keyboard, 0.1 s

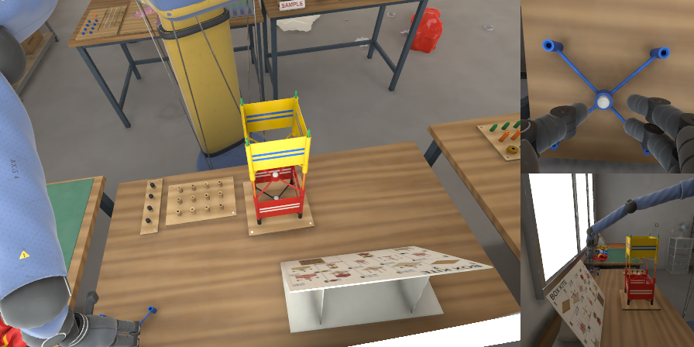R -420 803 82, 0 100 0, 99 0 14, 42, tips 0 -33 177, 15 31 178, -15 31 178. Base. Camera 869, -5 80 60, 100 7 0

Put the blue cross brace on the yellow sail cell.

> f9
